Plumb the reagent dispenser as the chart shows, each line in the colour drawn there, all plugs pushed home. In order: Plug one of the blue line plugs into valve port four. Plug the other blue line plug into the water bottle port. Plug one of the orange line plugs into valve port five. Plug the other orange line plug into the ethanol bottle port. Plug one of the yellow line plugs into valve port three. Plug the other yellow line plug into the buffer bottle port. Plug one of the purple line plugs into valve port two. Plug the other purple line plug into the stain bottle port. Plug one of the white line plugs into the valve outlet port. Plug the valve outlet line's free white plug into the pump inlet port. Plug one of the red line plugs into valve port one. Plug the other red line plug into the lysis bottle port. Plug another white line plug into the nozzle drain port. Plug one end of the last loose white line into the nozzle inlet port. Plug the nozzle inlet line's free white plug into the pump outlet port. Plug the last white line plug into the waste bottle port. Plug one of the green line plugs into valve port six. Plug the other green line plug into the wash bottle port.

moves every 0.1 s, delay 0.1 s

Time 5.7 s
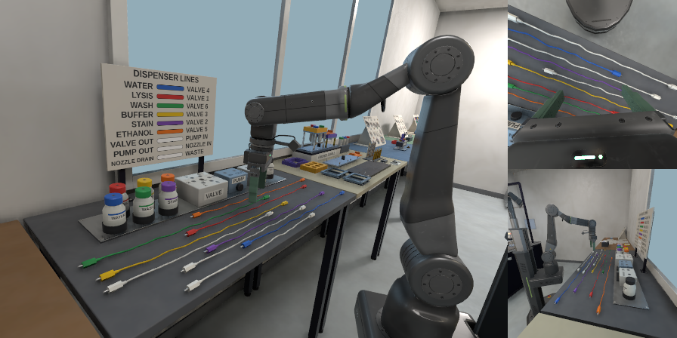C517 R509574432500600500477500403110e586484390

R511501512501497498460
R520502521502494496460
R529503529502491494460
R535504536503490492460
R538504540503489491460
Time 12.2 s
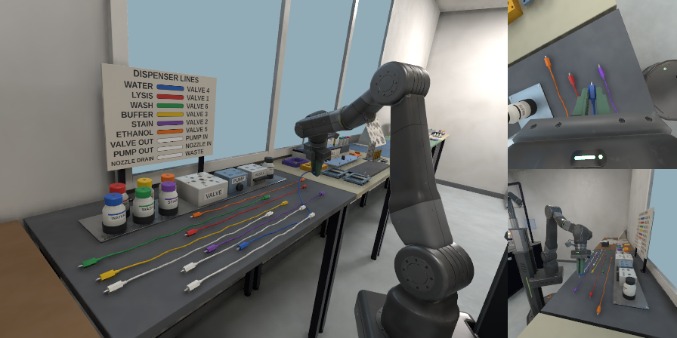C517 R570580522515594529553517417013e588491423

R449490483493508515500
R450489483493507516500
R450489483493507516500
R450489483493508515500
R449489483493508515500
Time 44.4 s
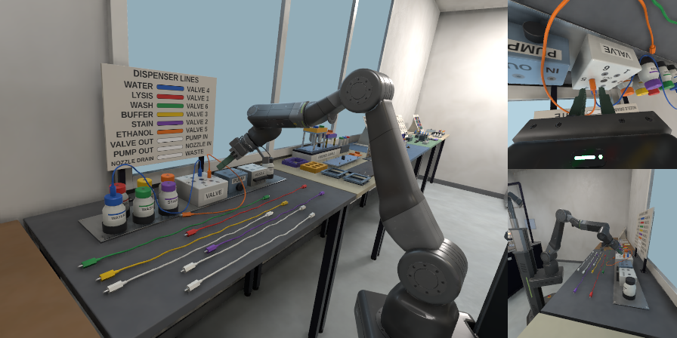C517 R477573495430572506478487403023e570496421

R521482498487513500500
R521483498487513500500
R520484496487513500504
R517486493487513500500
R514490489487513499500
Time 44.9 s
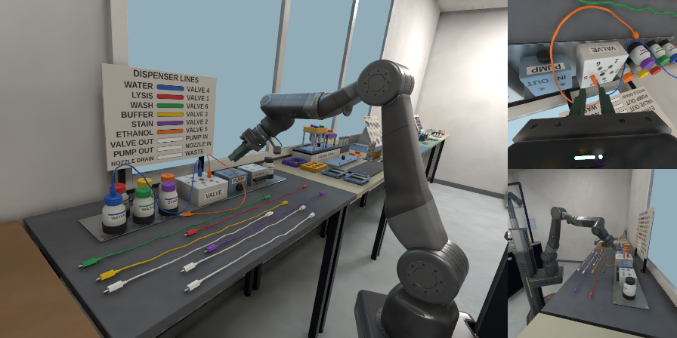C517 R488564493431572505456464418028e578492417

R510494484487513499500
R507497479487513500500
R505500477487513500500
R504501476487513500500
R504501476487513499500
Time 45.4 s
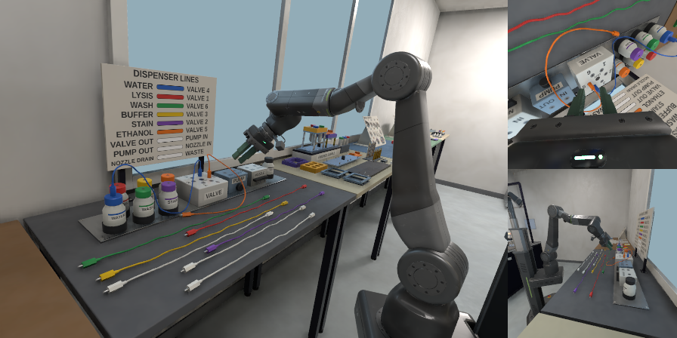C517 R491563483432574504438447442027e583488409

R504501476487513499500
R504501476487513500500
R504501476487513500500
R504500476486513500500
R504501476486513500500
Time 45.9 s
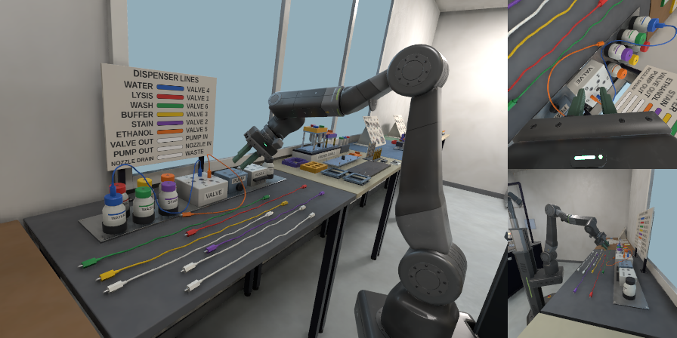C517 R492564472433574503428437470027e586486404

R504501476487513500500
R504501476487513499500
R502502477487513499500
R500504479487513500500
R496506482487513500500
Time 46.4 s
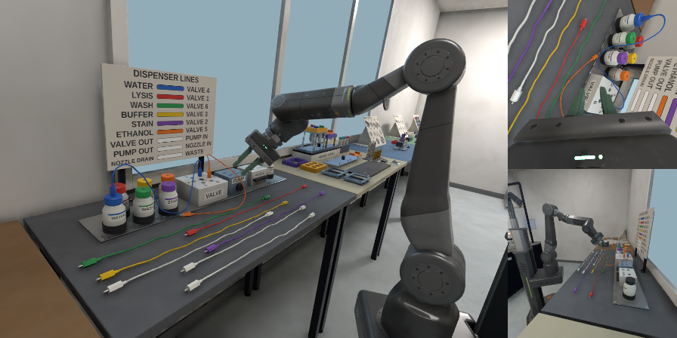C517 R493565460434575501425434504027e591484397

R492508485487513500500
R487511488487513500500
R484512490486513500500
R483512491486513500500
R484513491487513500500
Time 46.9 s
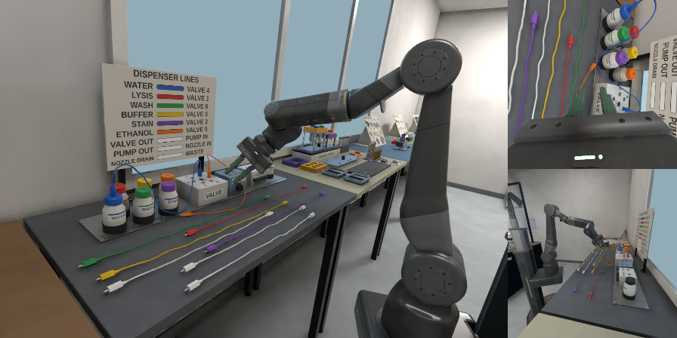C517 R487571453433574498431439538027e588484397

R484513491487513500500
R483513491487513500500
R483512491487513500500
R484512491487513500500
R484512491487513500500
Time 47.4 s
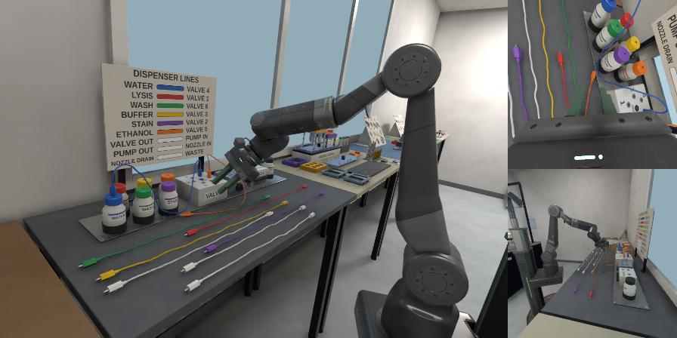C517 R477578449432574497444452567027e580487400

R483512491487513500500
R484513493487513500500
R485513495487513500500
R485513499487513500500
R485513502487513500500
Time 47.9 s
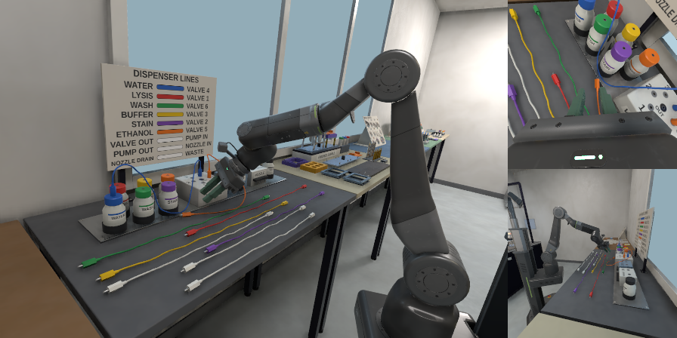C517 R467586446431572495466473590027e570491403

R485513505487513500500
R485514507487513500500
R486512507488512500500
R489511506489510500500
R492507504492508500500
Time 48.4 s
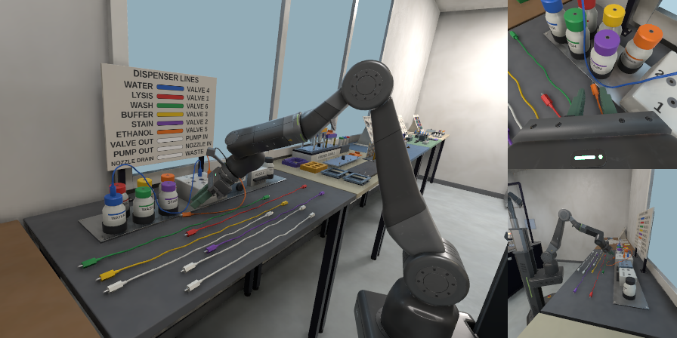C517 R460593450430571494487495599027e561496408

R495505502495505500500
hold
R500499500500501500500
hold
hold
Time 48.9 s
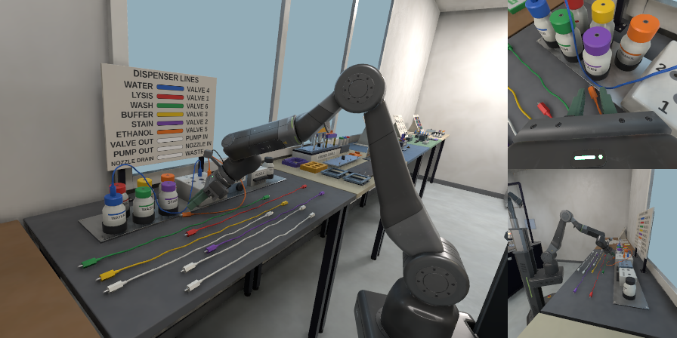C517 R458595450430571495492500600027e560497408

R500504499
R498509500
R496514500
R496515500500499500500
R497512499
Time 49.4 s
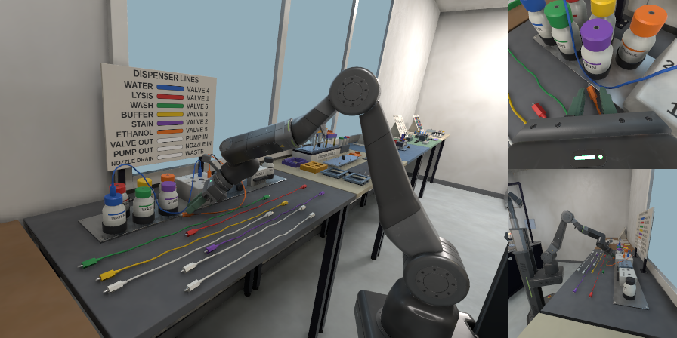C517 R457599451430571495492500600027e557498410

R499507499
hold
hold
hold
R500503499500500500473
hold
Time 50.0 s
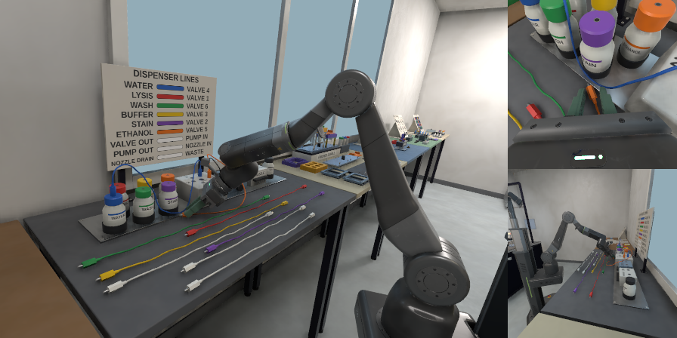C517 R456601451429570495492499600027e556500411

hold
R500503499499500499500
hold
hold
R499500501
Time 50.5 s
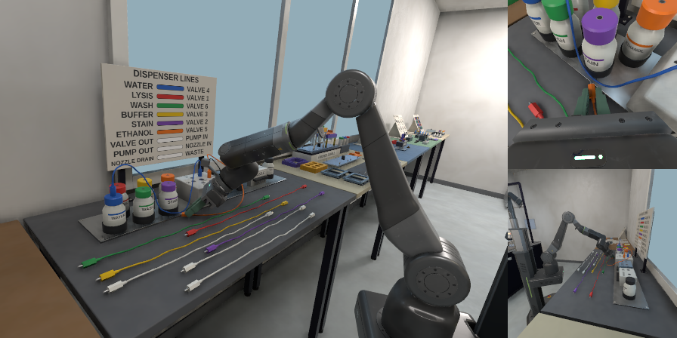C517 R456602450430571494491500600012e555500411

R500496501501500500500
R505490497503498499500
R511483492506495499500
R520479484509492498500
R526477479512490496500
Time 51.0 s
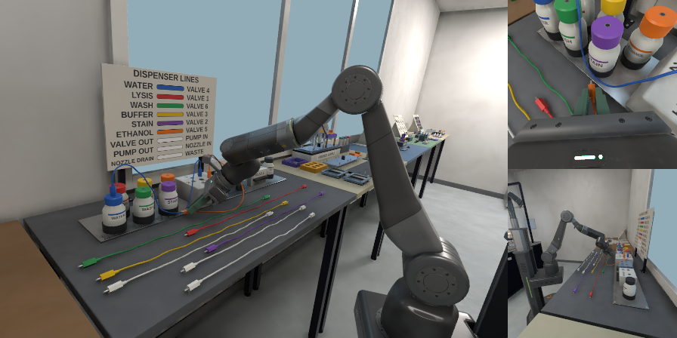C517 R461596447432573494484493598012e561496406

R525476476513488495500
R520477475513487495500
R511477474513487496500
R501476473513487496500
R492475473513487495500
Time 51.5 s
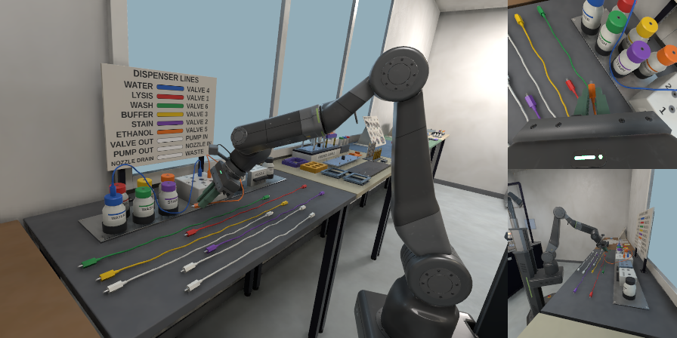C517 R468584433439580498461472588012e573488395

R487475473513488495500
R485475472514488496500
R485475472514487496500
R484475472513487496500
R484475473513487496500
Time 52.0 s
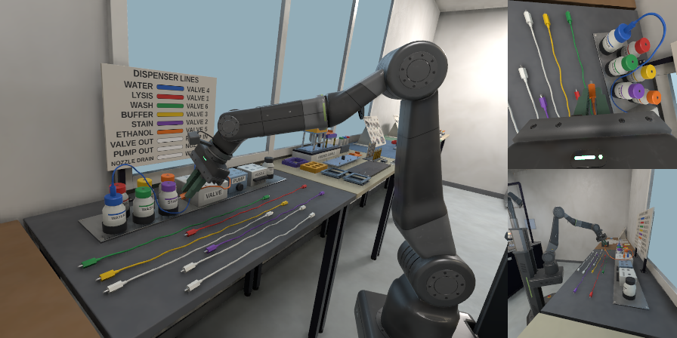C517 R459571419447585505439458567012e572488388

R485475473513487496500
R485475473513487496500
R485475473513488496500
R485476474513488496500
R486478481513487496500
